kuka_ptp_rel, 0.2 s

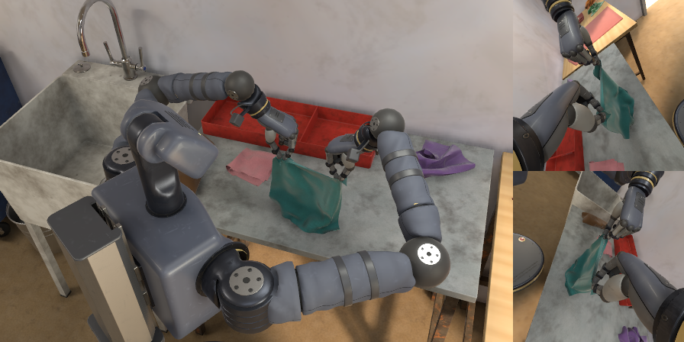R joints 91 33 -73 92 115 -79 -39, 491 -48 220, 0 -1 -100, -17 99 -1, 0, tips 15 41 123, 19 54 124, 6 45 63, -10 43 56, -22 42 51. L joints 87 52 -65 124 89 -75 20, 437 105 221, 0 0 -100, -59 81 0, 0, tips 16 -39 123, 17 -54 124, 7 -45 63, -10 -43 56, -22 -42 51. Torso joints 610. Base. Camera -229 -694 1141, 43 59 -68, 77 -63 -6

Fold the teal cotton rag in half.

R: PTP_REL {A1 1.67, A2 -1.45, A3 -2.58, A4 -3.29, A5 1.05, A6 1.18, A7 -1.29}
L: PTP_REL {A1 0.31, A2 0.09, A3 -0.83, A4 -2.49, A5 0.09, A6 0.52, A7 -1.75}
SET_torso({t1 -4.5})
